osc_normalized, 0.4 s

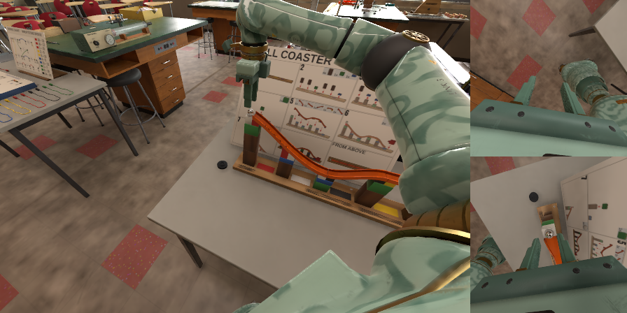R 565 -326 1057, -1 -1 -100, 57 -82 0, 33. L 440 331 1079, 0 0 -100, -43 -90 0, 50. Base. Head -29 46. Camera 155 -40 1328, 60 -34 -72, -49 -87 0

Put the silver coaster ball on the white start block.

[0.072, 0.229, 0.353, 0.000, 0.000, 0.000, 0.40, 0.000, 0.000, 0.000, 0.000, 0.000, 0.000, 0.08, 0.000, 0.000, 0.000, 0.000, 0.000]
